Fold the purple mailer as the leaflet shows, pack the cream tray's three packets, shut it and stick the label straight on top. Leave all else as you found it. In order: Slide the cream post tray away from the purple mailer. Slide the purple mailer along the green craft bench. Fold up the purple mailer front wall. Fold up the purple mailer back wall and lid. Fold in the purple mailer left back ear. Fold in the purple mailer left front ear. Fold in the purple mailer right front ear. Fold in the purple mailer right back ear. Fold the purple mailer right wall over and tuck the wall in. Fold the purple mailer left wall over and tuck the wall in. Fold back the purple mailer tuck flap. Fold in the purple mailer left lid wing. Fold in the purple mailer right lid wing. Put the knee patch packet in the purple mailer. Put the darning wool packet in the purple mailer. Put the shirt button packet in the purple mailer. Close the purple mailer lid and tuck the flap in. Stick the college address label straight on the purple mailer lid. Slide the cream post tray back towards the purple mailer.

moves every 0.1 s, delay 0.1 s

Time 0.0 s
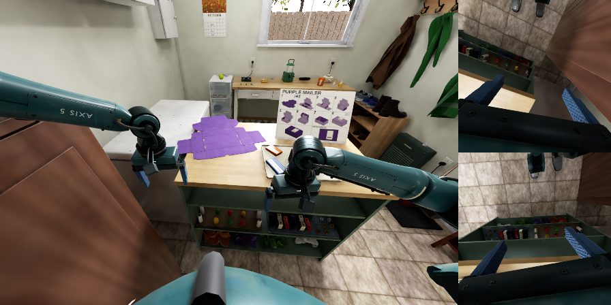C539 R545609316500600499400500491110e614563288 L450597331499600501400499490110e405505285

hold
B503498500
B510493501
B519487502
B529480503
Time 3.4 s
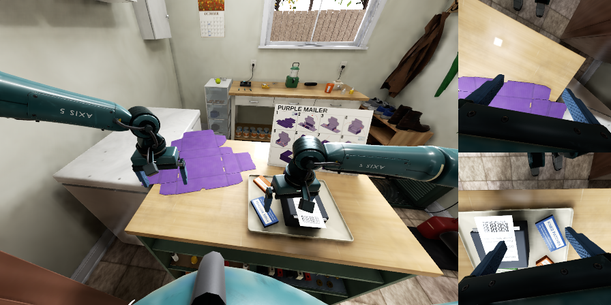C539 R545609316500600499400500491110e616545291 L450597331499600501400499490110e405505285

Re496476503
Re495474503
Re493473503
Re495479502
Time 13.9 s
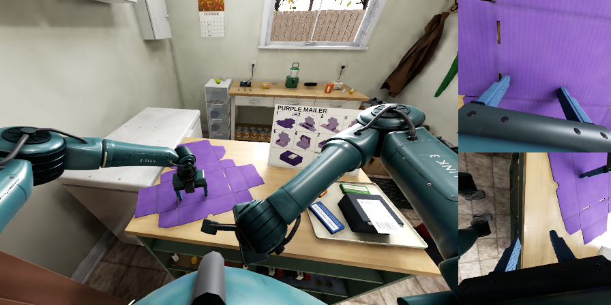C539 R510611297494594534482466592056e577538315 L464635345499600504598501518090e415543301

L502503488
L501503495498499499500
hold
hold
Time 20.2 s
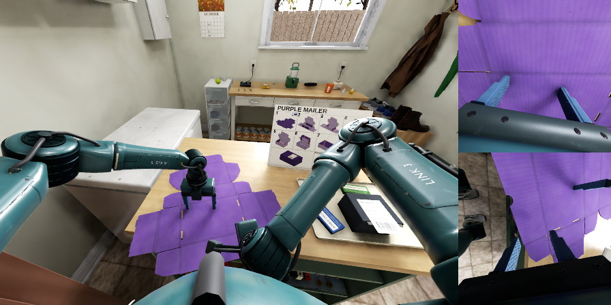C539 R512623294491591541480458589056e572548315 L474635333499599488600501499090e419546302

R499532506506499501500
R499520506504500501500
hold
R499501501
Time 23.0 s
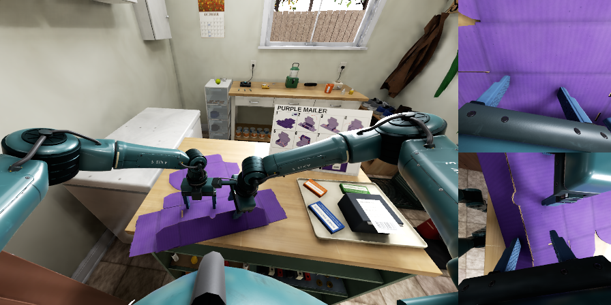C539 R505625325476597509477485596056e586541312 L474635333499599488600501500090e420545303

R503499490502501498474 L500494494
R506495478502501496500 L500480496498501499500
R506496471500501494500 L496470510502501498500
R503498472498500494500 L492471521506501499500
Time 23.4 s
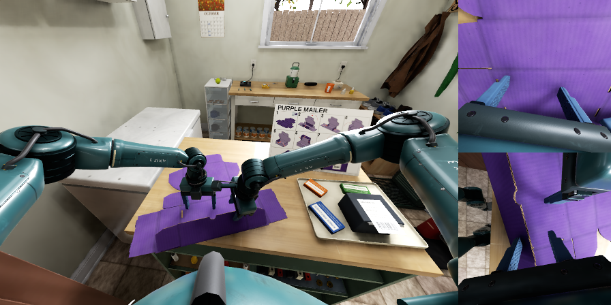C539 R506624320479597511478485596046e586540311 L474631332499599487600500499090e419542302

R498502475495500493500 L487474531510500499500
R495505479493501493500 L485476538513500499500
R496504487495501495500 L484477541513500498500
L484477541513501498500
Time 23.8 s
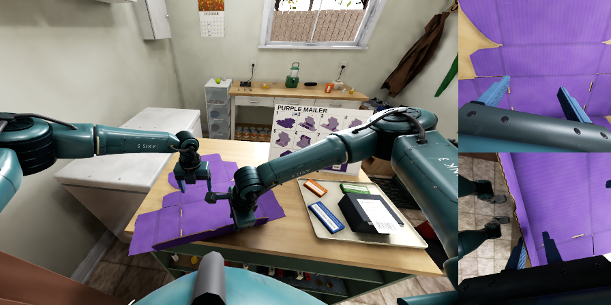C539 R506624310488599505477493597030e581540313 L469620344501600500600499499090e414536300

L484477541514501499500
L486478537513500499500
L491486524508500499500
hold
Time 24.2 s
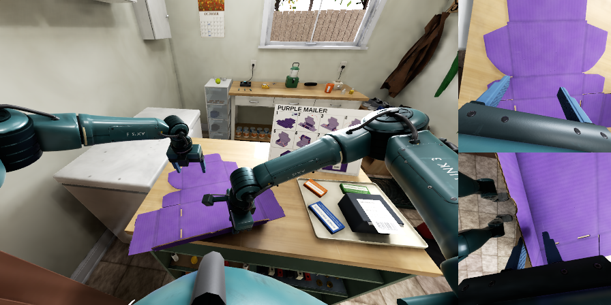C539 R505624309490599503477495597030e579540314 L463610360503598519600497497090e411533299

L500500501501500500500
hold
hold
R499501500499499497470 L493490518506500500500
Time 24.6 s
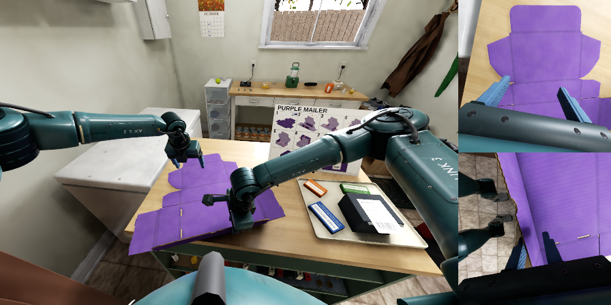C539 R505624309490599503477495597030e580540314 L462608363504598522600497497090e411532298

R497502500498499495500 L486479537512501499500
R496502500498499493500 L482473546515501498500
R496502499498499493500 L481474545515500498500
R498499500 L482474544515500498500e501496500
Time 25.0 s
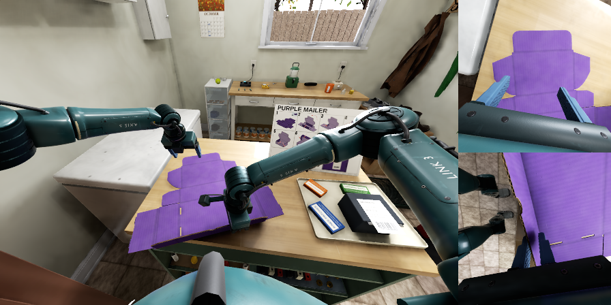C539 R504625309497600501476498597012e575540315 L457601375505594535600496495090e410531298

R498497497499502499500 L482474545515500499500
R490497493500512500500e489497502 L483473545516500499500
R480498488500522500500 L484474541515501499500
R474500486500528500500 L489484525509501499500
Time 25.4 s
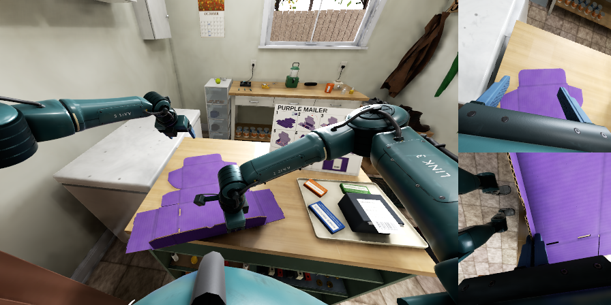C539 R502624307500600500482500598003e571539316 L450590394508584554600495494090e411531298

R471501487499530500500 L496495510
R470500489499529501500
R469500491500529501500
R470500494500530501500
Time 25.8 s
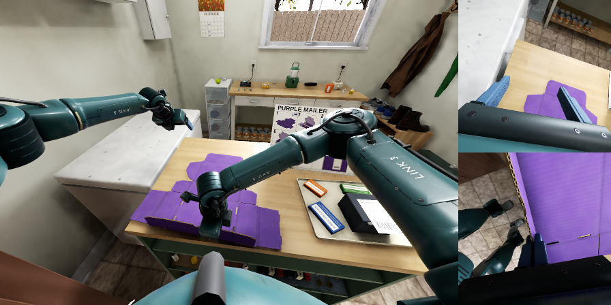C539 R490624302500600500524500597003e559542317 L447586400509579560600495492090e413532299

R470500496500530501500
R472500499500529501500
R474500501500529501500e478502497
R475500505500529501500
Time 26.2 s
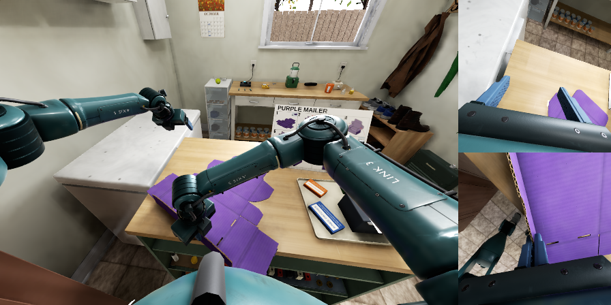C539 R478624300501600500563500578003e547545316 L447586400509579561600495493090e413532299

R475500510500529501500
R476500515500529501500
R476500519500530501500 L500500500
R477500522501530501500
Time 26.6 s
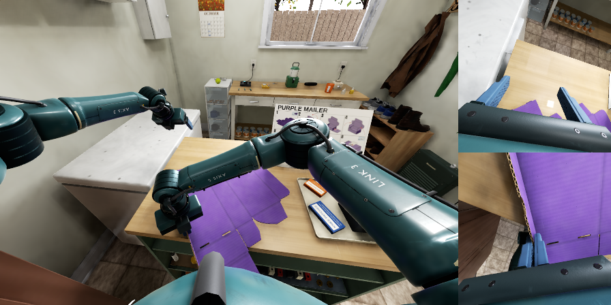C539 R468623304501600499590500544003e539546314 L447585400509579561600495493090e413531299

R479500524501529501500
R482500527501529501500
R485500529501529501500
R489499530501529501500
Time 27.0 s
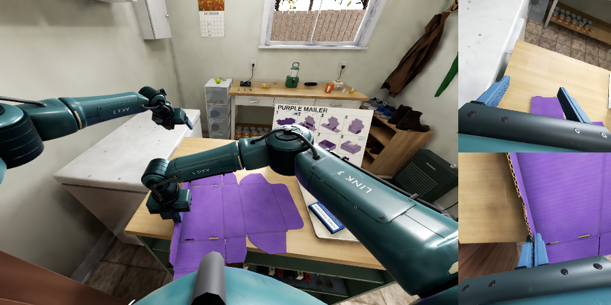C539 R459624314501600499600499502003e531548312 L447585400509579561600495493090e413531299

R494499530501529501500
R501500531501530501500
R507500532500530500500
R514500532500529500500
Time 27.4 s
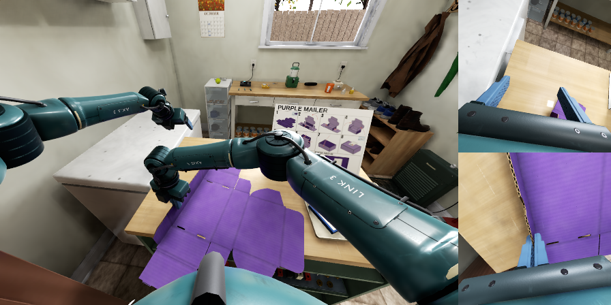C539 R456623327500600499591500459003e527550310 L447585400509579561600495493090e413531299

R519500531501529500500
R524500531501529501500
R526499530501529501500
R527499529501529500500
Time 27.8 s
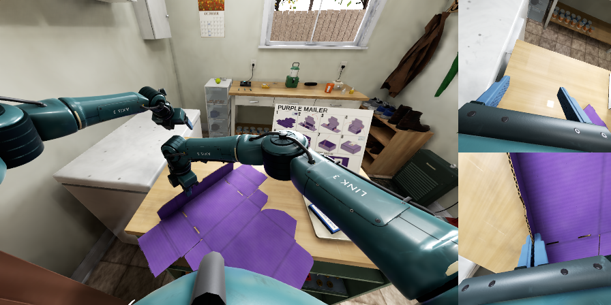C539 R464624340500600499565500424003e531550311 L447585400509579561600495493090e413531299

R529499528500529500500
R531500524500529500500
R533500519500529500500
R535500513500529500500
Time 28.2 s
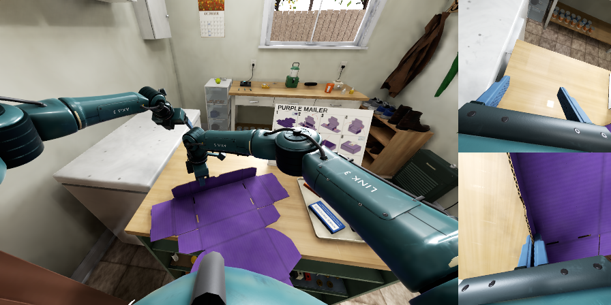C539 R476623352500600500528500404003e538550314 L447585400509579561600495493090e413532299

R535500507500528500500
R526503502500519500500
R514505499499512500500
R505504497
